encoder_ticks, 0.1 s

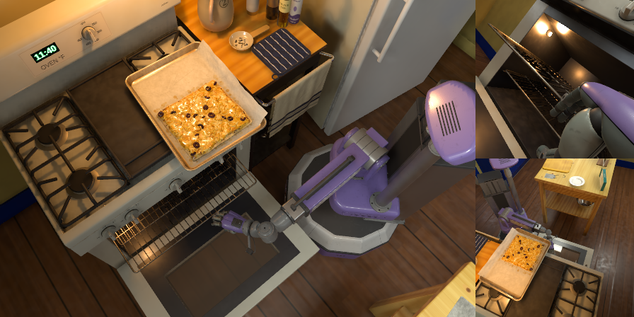R joints -45 81 36 -68 -59 86, 603 327 526, 48 -13 -87, 84 -23 50, 47, tips 15 17 122, 21 78 123, 4 78 123, -12 78 119, -26 78 107. Torso joints 222. Camera 487 747 2111, 4 -42 -91, -99 -11 0
1534,2975,36,1275,1373,3030,47,15,17,122,21,78,123,4,78,123,-12,78,119,-26,78,107,222

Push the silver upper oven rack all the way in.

1604,2976,38,1279,1438,2999,47,15,17,122,21,79,123,4,78,123,-13,78,119,-30,84,106,222
